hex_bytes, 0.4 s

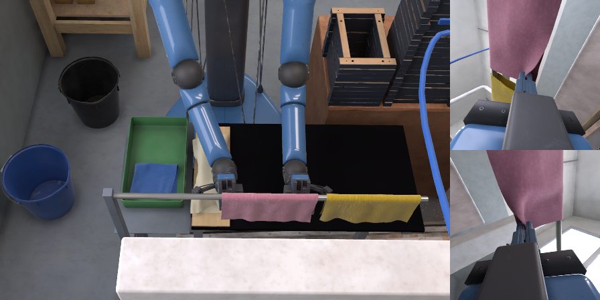R 27 1308 617, 6 -50 -87, -3 -87 49, 7. L 232 1309 621, -1 -53 -85, -1 85 -53, 2. Base. Camera 1542, 1 85 53, 100 -1 0

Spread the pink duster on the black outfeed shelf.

8009157798957FE802EC87FD7007AA7307FC7F9FFF800800800
